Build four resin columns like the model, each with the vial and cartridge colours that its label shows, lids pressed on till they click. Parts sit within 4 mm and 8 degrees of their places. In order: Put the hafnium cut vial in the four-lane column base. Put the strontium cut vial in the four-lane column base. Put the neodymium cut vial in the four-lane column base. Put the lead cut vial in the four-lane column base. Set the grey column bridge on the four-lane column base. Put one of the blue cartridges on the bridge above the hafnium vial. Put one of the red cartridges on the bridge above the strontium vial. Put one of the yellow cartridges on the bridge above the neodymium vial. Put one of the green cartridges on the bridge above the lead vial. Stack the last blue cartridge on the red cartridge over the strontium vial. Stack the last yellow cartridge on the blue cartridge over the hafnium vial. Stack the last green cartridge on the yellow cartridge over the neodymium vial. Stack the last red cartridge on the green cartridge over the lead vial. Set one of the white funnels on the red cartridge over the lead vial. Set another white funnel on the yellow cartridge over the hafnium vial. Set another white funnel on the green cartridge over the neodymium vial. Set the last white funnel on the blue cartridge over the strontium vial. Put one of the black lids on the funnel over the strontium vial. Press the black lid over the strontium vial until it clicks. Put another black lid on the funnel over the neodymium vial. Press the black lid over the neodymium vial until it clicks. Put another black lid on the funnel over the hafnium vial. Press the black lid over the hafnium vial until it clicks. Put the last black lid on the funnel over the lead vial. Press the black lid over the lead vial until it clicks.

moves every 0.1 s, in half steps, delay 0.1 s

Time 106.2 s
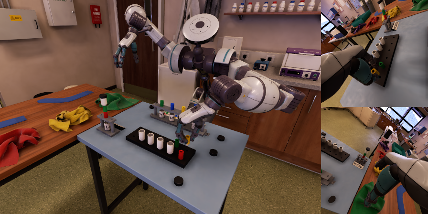C526 R451556509500600500441500419119t521486652i530630654m506630655e451488644 L530607399499600500599501517010t522458653i534427655m508429654e656584445

L485448578i499506498e504480500
L482460586t501488497i499507498m500505498e502484499
L483466591t501487496i499507497m500506497e502486499
L482472593503500501500t501485495i498508497m500507497e499488498
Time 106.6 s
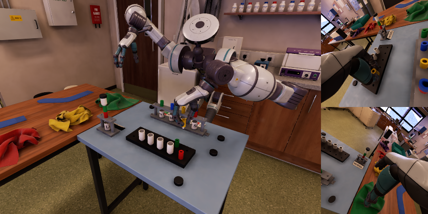C526 R451556509500600500441500419119t521486652i530630654m506630655e451488644 L527597416499600500599501517009t522458653i534427655m509430654e657579445

L482474593e495488499
L482478593e489490497
L480480594504500500500e488490495
L480484594
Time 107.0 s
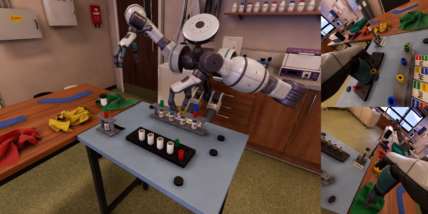C526 R451556509500600500441500419119t521486652i530630654m506630655e451488644 L523591437499600501598501517009t522458653i533427654m509430654e656576445

L481484592
L482486586
L486490572
L489492557503502501500
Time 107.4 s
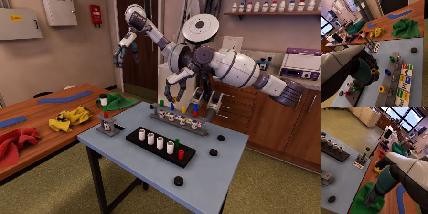C526 R451556509500600500441500419119t521486652i530630654m506630655e451488644 L518588458499600502598500517009t522458653i533427654m509430654e650574443

L493496536
L498498520502500499500t500488497i499507498m499505498
L498500508t500491497i499506498m499504498
hold
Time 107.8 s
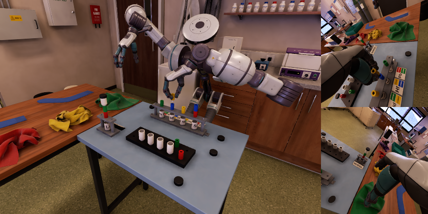C526 R451556509500600500441500419119t521486652i530630654m506630655e451488644 L517587463499600503599500517009t521458653i534427654m508430654e648574442

hold
Lt501490497i499505498
hold
hold
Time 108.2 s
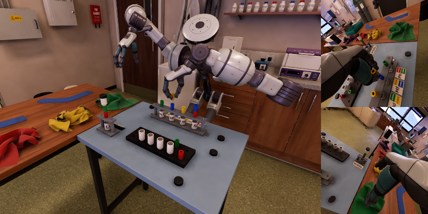C526 R451556509500600500441500419119t521486652i530630654m506630655e451488644 L517587463499600503599500517009t521458653i534427654m508430654e648574442

L500508500
L500516500502500499500
L500520500e501502502
L500522500e504500502
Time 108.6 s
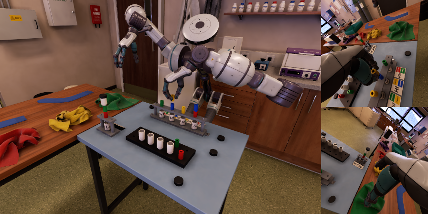C526 R451556509500600500441500419119t521486652i530630654m506630655e451488644 L517590463500600504599499517009t521458653i534427654m508430654e648575443

L500520500
L500518500500500500500t501489497i499506498
L500514500t501487497m500504499
L500512500t501486496i499507498m500505498
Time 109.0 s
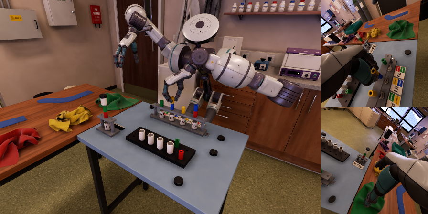C526 R451556509500600500441500419119t521486652i530630654m506630655e451488644 L517593463500600504599500517009t521458652i534427654m508430654e649575443

Lt501485496i498508498m500506498
hold
Lt501489497i499506498m500504498
L500504500t500496499i500502499m500502499
L500502500t500501500i501500500m500499500
Li500499500
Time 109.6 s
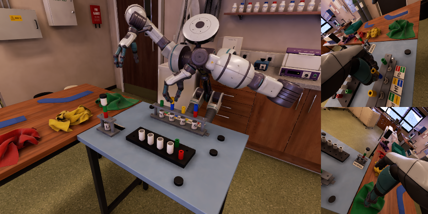C526 R451556509500600500441500419119t521486652i530630654m506630655e451488644 L517593463500600504599499517010t521458653i534426654m508429654e649575443

Lt500501500m500499500
Lt500501500i500499500m500499500
Lt500503500i500497500m500496500
Lt500507500i500492500m500489500
L499496498t501508500i499492500m500487500
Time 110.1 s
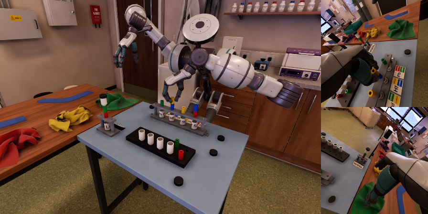C526 R451556509500600500441500419119t521486652i530630654m506630655e451488644 L517593463500600504599499517014t521461653i534425654m508427654e649575443

L500482500t501505500m501492500
L500466500
L503456501498500501500
L506454503496500500500
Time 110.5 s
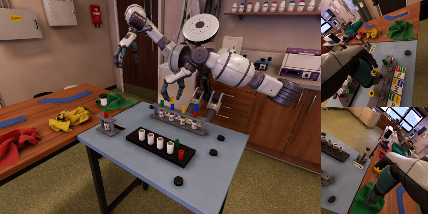C526 R451556509500600500441500419119t521486652i530630654m506630655e451488644 L517589463500600504599499517031t521468653i533417655m509416654e648574443

L516468504496500500500
L522486506496500500500
L525500504
L523508503
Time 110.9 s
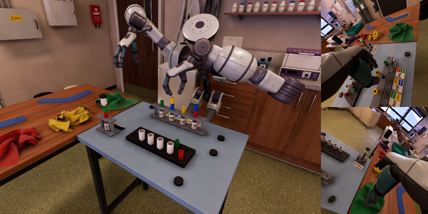C526 R451556509500600500441500419119t521486652i530630654m506630655e451488644 L520582464500600501599500517031t521468653i533417655m509416654e650571443

L513516502
L503522501
L499526498
L497528499e508506502
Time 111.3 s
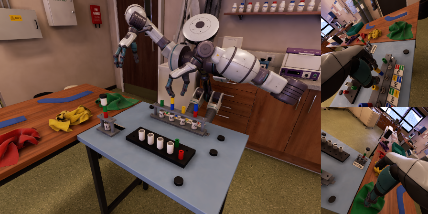C526 R451556509500600500441500419119t521486652i530630654m506630655e451488644 L523585465500600500599500517031t521468653i533417655m509416654e653573444

L499528498
L498528497m500500501
L498528497i501497501
Li501496502m500498502
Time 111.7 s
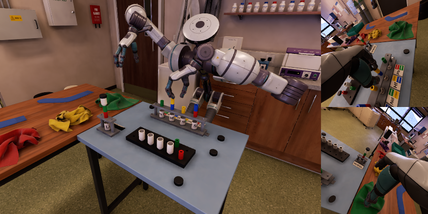C526 R452555509500600500441500419119t521486652i530630654m506630655e451488644 L523588465497600500598502517029t521468653i533420653m509418653e655574444

Li501495502
Li501494502m500496502
L502524499i501493502m500496502
L501512497i501492503m500495503
L498496497
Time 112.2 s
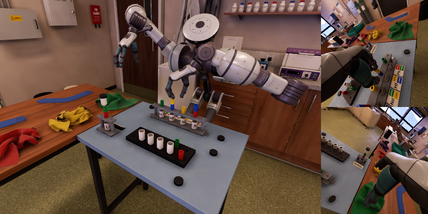C526 R451555509500600500441500419119t521486652i530630654m506630655e451488644 L523588464497600500598503517029t521468653i533419653m509418654e655574444

L497482490501504495500i501493502
L496474477501508497500i501498500
L497486451500516500500i500503499m500501499
L498508428500524500500m500502498
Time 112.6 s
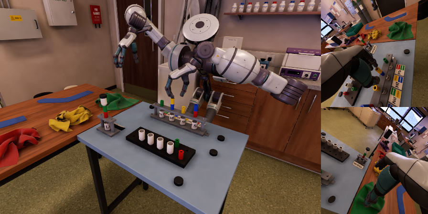C526 R451556509500600500441500419119t521486652i530630654m506630655e451488644 L522584462499600501599501514035t521468653i534412656m509414656e653572444

L498530411500528500500i499503499e498520501
L495540406500530500500e497522499
L493546407500530500500
L494548409497530499500
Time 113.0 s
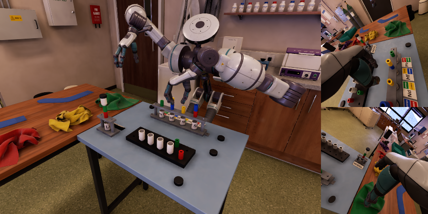C526 R451556509500600500441500419119t521486652i530630654m506630655e451488644 L522589444499600501600501494032t521468653i534416655m509416654e653576444

L495550411497530499500
L496552412500528500500
L496552412500528500500e459518493
L494552413497528499500e455514494
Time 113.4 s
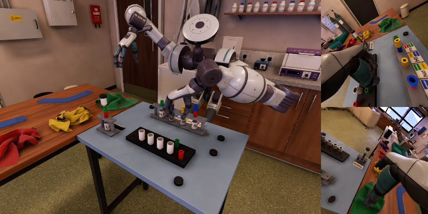C526 R451556509500600500441500419119t521486652i530630654m506630655e451488644 L521600425500600501596501472032t522468653i533416655m509416654e646583443

L494550418497528499500e446516494
L495550427497524499500e449512495
L497546451497516499500
L500540477497508499500
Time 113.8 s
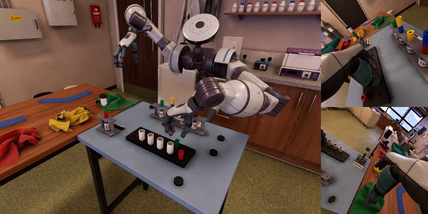C526 R451556509500600500441500419119t521486652i530630654m506630655e451488644 L520611407499600501588501453032t522468653i533416655m509416654e635586441

L500526493
L499512498
L498504501
hold
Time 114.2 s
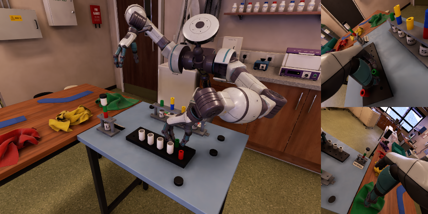C526 R451556509500600500441500419119t521486652i530630654m506630655e451488644 L520617403499600500586501450032t522468653i533416655m509416654e633588441

hold
hold
hold
L502502499t500498500i500504500m500503500
L502506499t500497500i500505500m500505500
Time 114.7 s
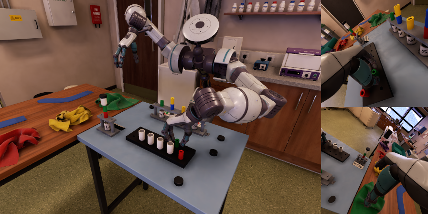C526 R451556509500600500441500419119t521486652i530630654m506630655e451488644 L520617403500600500586500450031t522468653i533416655m509416654e633588441

Lt500497500i500505500m500505500
Lt500497500i500505500m500505500
Lt500497500i500505500m500505500
Lt500497500i500505500m500505500
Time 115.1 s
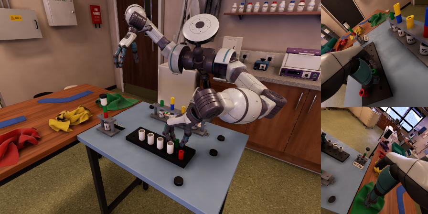C526 R451556509500600500441500419119t521486652i530630654m506630655e451488644 L520618403500600500586500450021t522464653i533423655m509422654e633589441

Lt500497500i500505500m500505500
Lt500497500i500506500m500505500
Lt499496500i500506500m500505500
L500498500t499500500i500502499m500501499
